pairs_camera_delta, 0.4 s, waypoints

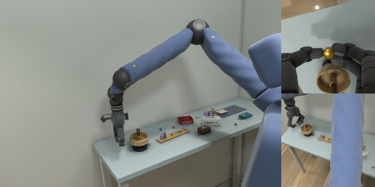R -100 248 1196, 7 95 30, -20 -28 94, 15, tips 0 -21 158, 15 17 160, -15 17 160. Camera 1505, -8 -95 -30

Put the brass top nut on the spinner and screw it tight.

position x=+51 y=-82 z=-3 rotation rx=-0.1 ry=+0.1 rz=-0.3 grip=-15 thumb thumb_x=+0 thumb_y=+9 thumb_z=-4 index index_x=+0 index_y=-6 index_z=-3 middle middle_x=+0 middle_y=-8 middle_z=-3
